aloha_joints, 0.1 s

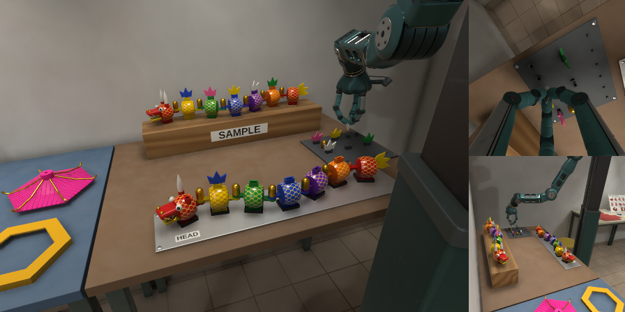R joints -10 20 66 -31 -59 -129, 545 26 858, 0 -2 -100, -85 52 -1, 3, tips 0 -10 152, 8 4 151, -10 6 151. Torso joints 812. Base. Camera -329 230 1187, 86 18 -47, 18 -98 -5
[-0.169, 0.354, 1.160, -0.545, -1.023, -2.259, 0.02, 0.000, -0.010, 0.152, 0.008, 0.004, 0.151, -0.010, 0.006, 0.151, 0.812, 0.000, 0.000, 0.000]

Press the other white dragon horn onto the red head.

[-0.287, 0.239, 1.392, -0.567, -1.178, -2.245, 0.09, 0.000, 0.009, 0.140, -0.016, -0.009, 0.133, 0.014, -0.008, 0.134, 0.812, 0.000, 0.000, 0.000]
